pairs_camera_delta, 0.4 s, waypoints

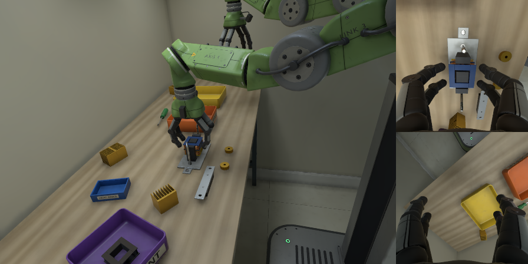R 161 -352 1018, 11 87 48, -77 38 -51, 126, tips 18 -74 147, 18 74 147, -18 74 147, -18 -74 147. L -15 27 735, 12 86 50, 96 4 -29, 63, tips 19 39 146, 18 -40 146, -18 -39 146, -18 40 146. Base. Camera 435, -11 -87 -49

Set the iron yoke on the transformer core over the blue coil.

R: position x=+0 y=+0 z=+0 middle middle_x=+0 middle_y=+0 middle_z=+0 | L: position x=+1 y=-30 z=-46 grip=-13 thumb thumb_x=+0 thumb_y=-5 thumb_z=+0 index index_x=+0 index_y=+5 index_z=+0 middle middle_x=+0 middle_y=+5 middle_z=+0 ring ring_x=+0 ring_y=-5 ring_z=+0 | base forward=+0 left=+0 turn_left=+0.0
